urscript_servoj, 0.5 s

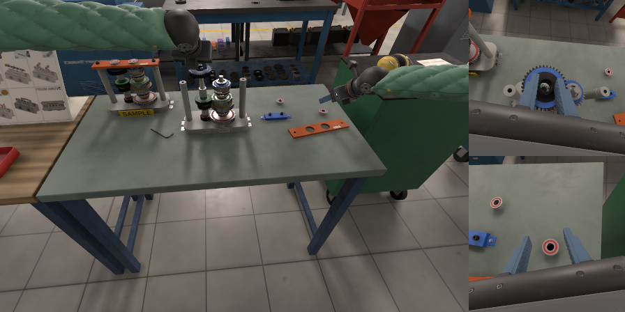R joints 104 63 -123 95 -103 25 22, 911 -468 75, 67 24 -71, 34 -94 0, 52. L joints 105 34 -104 106 -124 62 75, 885 32 249, 70 -13 -71, -18 -98 0, 26. Torso joints 635. Base. Head -6 45. Camera 145 -11 575, 69 -7 -72, -10 -100 0
servoj([1.8125, 1.1068, -2.1509, 1.6665, -1.7980, 0.4295, 0.3927]) # right
rq_move(134) # right
servoj([1.8298, 0.5911, -1.8203, 1.8580, -2.1654, 1.0903, 1.3029]) # left
rq_move(194) # left
set_torso([0.635])
set_base([0.000, 0.000, 0.0000])
set_head([-0.0969, 0.7926])

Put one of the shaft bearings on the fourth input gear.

servoj([1.7763, 1.0973, -2.1475, 1.6537, -1.8322, 0.4037, 0.4186]) # right
servoj([1.8097, 0.5902, -1.8290, 1.8600, -2.1951, 1.0820, 1.3190]) # left
rq_move(255) # left
set_torso([0.636])
set_base([0.000, 0.000, 0.0004])
